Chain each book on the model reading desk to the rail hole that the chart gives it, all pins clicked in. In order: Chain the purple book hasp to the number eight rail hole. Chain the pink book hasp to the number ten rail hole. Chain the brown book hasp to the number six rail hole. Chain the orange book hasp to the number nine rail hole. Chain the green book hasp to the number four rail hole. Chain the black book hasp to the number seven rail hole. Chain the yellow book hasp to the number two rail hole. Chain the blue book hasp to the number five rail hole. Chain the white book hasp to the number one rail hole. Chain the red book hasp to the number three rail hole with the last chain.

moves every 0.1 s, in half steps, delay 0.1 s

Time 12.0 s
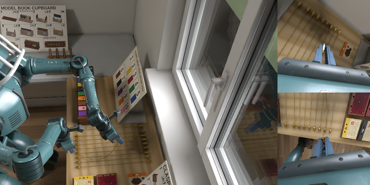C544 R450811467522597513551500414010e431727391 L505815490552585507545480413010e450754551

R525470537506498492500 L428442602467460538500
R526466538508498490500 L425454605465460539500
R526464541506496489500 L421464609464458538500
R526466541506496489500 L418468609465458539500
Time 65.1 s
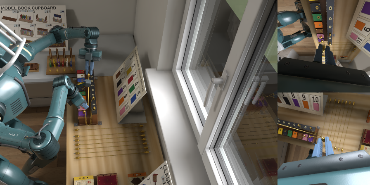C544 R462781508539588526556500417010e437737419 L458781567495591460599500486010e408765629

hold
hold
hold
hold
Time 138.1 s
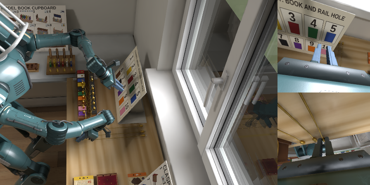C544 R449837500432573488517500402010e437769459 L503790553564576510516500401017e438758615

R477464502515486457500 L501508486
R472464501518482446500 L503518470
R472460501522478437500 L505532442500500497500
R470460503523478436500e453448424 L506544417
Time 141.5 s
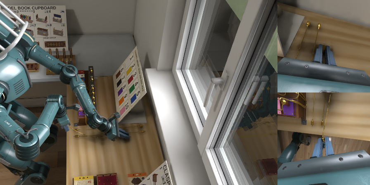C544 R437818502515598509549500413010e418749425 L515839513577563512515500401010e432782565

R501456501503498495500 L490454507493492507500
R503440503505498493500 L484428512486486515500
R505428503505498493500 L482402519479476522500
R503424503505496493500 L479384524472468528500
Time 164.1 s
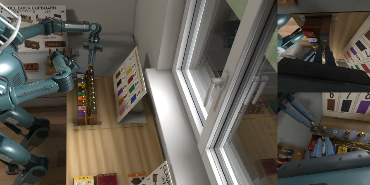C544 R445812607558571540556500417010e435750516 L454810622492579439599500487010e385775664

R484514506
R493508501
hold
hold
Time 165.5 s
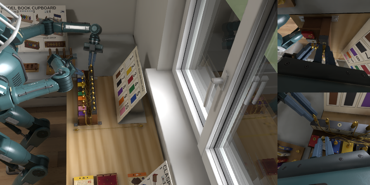C544 R442817608559571540556500417010e434753520 L454812623492577436599500487010e385776664

R500520500 L500520500
R500524500 L500524500
R500522500 L500522500
R499520499 L500520500
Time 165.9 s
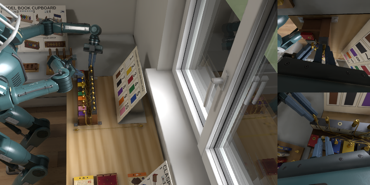C544 R442819608560569541556500417010e434755521 L454814622492576436599499487010e385777664

hold
hold
R500508500 L500508500
R500504500497500503510 L500502500501500501510
R500502500497500503507 L499502501501500501507
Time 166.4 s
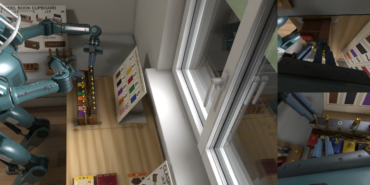C544 R442820608559569541556500417010e434755521 L454815622492576436599499487010e385777664

R500500500
L500500500
R499498499 L501498501
R496490498 L501492504
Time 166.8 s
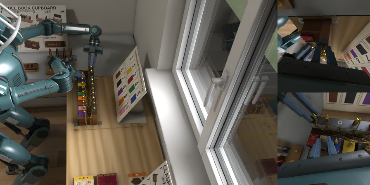C544 R442820608559571540556500417020e434755521 L454815622492576436599500487017e385777664

R493478493500500503500 L501482507
R491456484499504511500 L504468510504504496500
R494438473496510522500 L507454510510508491500
R502424463491514538500 L510444505521516484500
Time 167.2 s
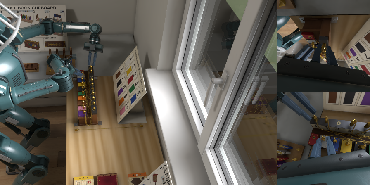C544 R441815607557573539555501417017e435752519 L455811624492577437599499486017e385775664

R509420459489518548500 L514440498530524476500
R510432467491516543500 L520438490537530469500
R507454478494510532500 L521436487540532467500
R503478489496506517500 L521438487540532467500e522456491
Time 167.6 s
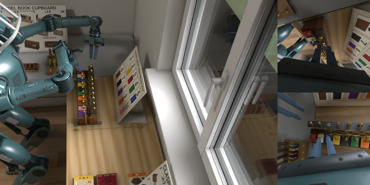C544 R442800599537588528544510411017e437745511 L458799624497589455594488469017e389769663

R502494496 L520442490537528469500e519460491
L516454491528522477500e516468491
L510470493518514487500
L506486497507508493500
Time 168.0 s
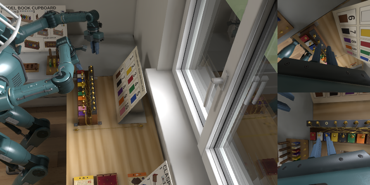C544 R443797598531591526540512409017e437744509 L462787621510597479582480446017e393761661

hold
hold
hold
hold
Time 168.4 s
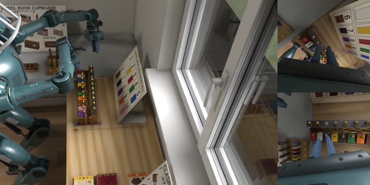C544 R443797598531591526540512409017e437744509 L463785621512598481579479443017e394759661

B500496495
B501488488
B502480480
B502473474
B502469469
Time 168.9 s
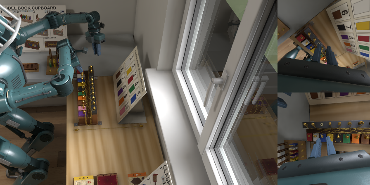C544 R446797590532591525537512408017e437744502 L466785613511597481578479440017e398759655

B502468467
B502469467
B501472471
B501477477
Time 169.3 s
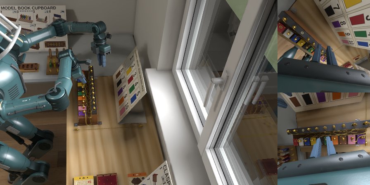C544 R453797567534591522529512405017e436744481 L475785588509598480572480433017e412759636

B501484484
B501493492
hold
hold
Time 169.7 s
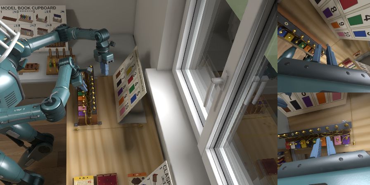C544 R455797554535591520524512404017e434744469 L479785574508598480568480430017e418759625

hold
hold
hold
hold
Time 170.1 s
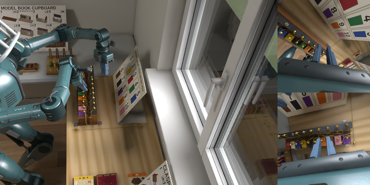C544 R455797555535591520524512404017e434744469 L479785575508598480568479430017e418759626

R499506487501504510500 L504502499504504496500
R497514470499508523503 L507504496508508490500
R497524443498514540500 L512506492514514482500
R495532426498520555503 L516510494521518476500
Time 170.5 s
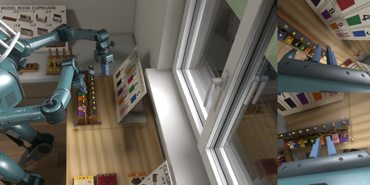C544 R455799551526595518518514403020e435746467 L480785574512598483564479426017e418759626

R495534413498524564500 L519510491526522472500
R492534410499526568500 L522510488526524469500
R492534410498526569500 L522510488526524469500
R493536412498524569500 L520510490527524470500
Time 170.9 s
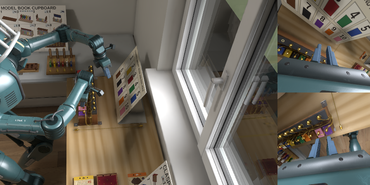C544 R454806532484597517493516402022e436755455 L484788572531595497547482413017e418759625

R494544422498522564500 L522510488527524470500
R496556436498522558500 L522508488524524470500
R496576460497518548500 L519508488524524470500
R495588483498514537500 L518508490523522471500
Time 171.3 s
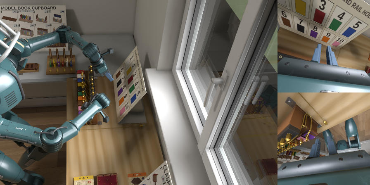C544 R452817517446581522471506404022e435768448 L489790570551586507527491404017e419760625

R495576497499510525500 L513506491517516480500
R497552500498506515500 L509504495511510488500
R500528500500502506500 L504500496505506493500
R500510500
